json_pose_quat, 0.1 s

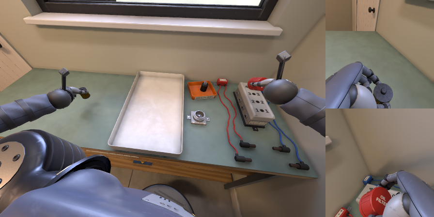R 696 -172 223, 69 38 -61, 48 -88 0, 50, tips 15 14 124, 23 78 125, 6 79 126, -10 43 56, -22 42 51. L 361 643 126, 72 11 -68, 16 -99 0, 22, tips 15 -20 124, 14 -70 125, 7 -45 64, -9 -41 57, -21 -41 51. Base. Head 26 51. Camera 118 34 578, 56 28 -78, 44 -90 0
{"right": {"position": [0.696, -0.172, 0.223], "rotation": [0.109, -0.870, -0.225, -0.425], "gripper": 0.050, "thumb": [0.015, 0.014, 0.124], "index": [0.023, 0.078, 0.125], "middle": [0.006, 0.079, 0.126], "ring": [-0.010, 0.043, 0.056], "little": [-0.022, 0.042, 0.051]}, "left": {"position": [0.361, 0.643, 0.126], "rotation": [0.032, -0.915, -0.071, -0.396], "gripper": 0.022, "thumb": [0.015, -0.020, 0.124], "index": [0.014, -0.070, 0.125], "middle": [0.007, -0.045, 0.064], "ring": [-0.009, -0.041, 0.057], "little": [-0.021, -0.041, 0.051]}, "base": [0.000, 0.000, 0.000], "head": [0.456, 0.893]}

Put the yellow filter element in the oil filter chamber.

{"right": {"gripper": 0.035, "thumb": [0.018, 0.048, 0.115], "index": [0.022, 0.061, 0.122], "middle": [0.006, 0.061, 0.121], "ring": [-0.010, 0.043, 0.055], "little": [-0.022, 0.042, 0.050]}, "left": {"position": [0.390, 0.598, 0.125], "rotation": [0.019, -0.917, -0.043, -0.397], "gripper": 0.007, "thumb": [0.017, -0.037, 0.120], "index": [0.017, -0.052, 0.120], "middle": [0.007, -0.045, 0.063], "ring": [-0.011, -0.042, 0.057], "little": [-0.021, -0.042, 0.051]}}
